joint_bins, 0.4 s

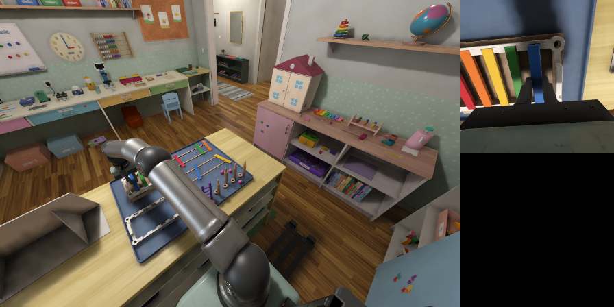R joints -5 64 14 50 -13 67 19, 731 126 68, 0 0 -100, 4 100 0, 18. Torso joints 564. Base. Camera -5 94 733, 55 -50 -67, -67 -74 0

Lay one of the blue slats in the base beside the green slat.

128 130 128 128 128 126 128 1 128 128 128 128
